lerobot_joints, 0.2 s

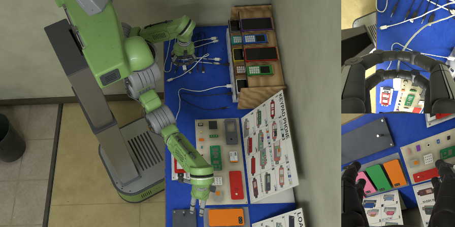R joints 88 -20 83 51 62 -150 -71, 98 -601 1007, 0 0 -100, 70 71 0, 126, tips 18 -74 147, 18 74 147, -18 74 147, -18 -74 147. L joints -36 -36 84 66 106 165 -58, 343 -2 999, -5 2 -100, 94 -34 -6, 0, tips 18 3 131, 18 -8 130, -18 -8 129, -18 7 129. Torso joints 788. Base. Camera -124 -968 2527, 17 44 -88, 88 -47 -6
{"right_j1.pos": 87.6, "right_j2.pos": -20.2, "right_j3.pos": 82.6, "right_j4.pos": 51.1, "right_j5.pos": 61.5, "right_j6.pos": -149.5, "right_j7.pos": -71.5, "right_grip.pos": 100, "right_thumb_x.pos": 18.4, "right_thumb_y.pos": -73.9, "right_thumb_z.pos": 146.7, "right_index_x.pos": 18.4, "right_index_y.pos": 73.7, "right_index_z.pos": 146.7, "right_middle_x.pos": -18.4, "right_middle_y.pos": 73.7, "right_middle_z.pos": 146.7, "right_ring_x.pos": -18.4, "right_ring_y.pos": -73.7, "right_ring_z.pos": 146.7, "left_j1.pos": -36.4, "left_j2.pos": -35.9, "left_j3.pos": 84.5, "left_j4.pos": 66.4, "left_j5.pos": 105.8, "left_j6.pos": 164.9, "left_j7.pos": -58.0, "left_grip.pos": 0, "left_thumb_x.pos": 18.3, "left_thumb_y.pos": 2.6, "left_thumb_z.pos": 130.6, "left_index_x.pos": 18.4, "left_index_y.pos": -7.6, "left_index_z.pos": 129.9, "left_middle_x.pos": -18.4, "left_middle_y.pos": -8.1, "left_middle_z.pos": 129.0, "left_ring_x.pos": -18.4, "left_ring_y.pos": 7.4, "left_ring_z.pos": 129.0, "t1.pos": 787.8, "forward.pos": 0.0, "left.pos": 0.0, "turn_left.pos": 0.0}

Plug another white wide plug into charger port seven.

{"right_j1.pos": 87.6, "right_j2.pos": -20.2, "right_j3.pos": 82.6, "right_j4.pos": 51.1, "right_j5.pos": 61.5, "right_j6.pos": -149.5, "right_j7.pos": -71.5, "right_grip.pos": 100, "right_thumb_x.pos": 18.4, "right_thumb_y.pos": -73.8, "right_thumb_z.pos": 146.7, "right_index_x.pos": 18.4, "right_index_y.pos": 73.6, "right_index_z.pos": 146.7, "right_middle_x.pos": -18.4, "right_middle_y.pos": 73.6, "right_middle_z.pos": 146.7, "right_ring_x.pos": -18.4, "right_ring_y.pos": -73.6, "right_ring_z.pos": 146.7, "left_j1.pos": -35.8, "left_j2.pos": -35.9, "left_j3.pos": 88.5, "left_j4.pos": 62.8, "left_j5.pos": 106.6, "left_j6.pos": 165.3, "left_j7.pos": -40.4, "left_grip.pos": 0, "left_thumb_x.pos": 18.3, "left_thumb_y.pos": -7.5, "left_thumb_z.pos": 122.9, "left_index_x.pos": 18.4, "left_index_y.pos": 8.0, "left_index_z.pos": 119.9, "left_middle_x.pos": -18.4, "left_middle_y.pos": 4.7, "left_middle_z.pos": 121.0, "left_ring_x.pos": -18.4, "left_ring_y.pos": -5.4, "left_ring_z.pos": 120.9, "t1.pos": 787.8, "forward.pos": 0.0, "left.pos": 0.0, "turn_left.pos": 0.0}
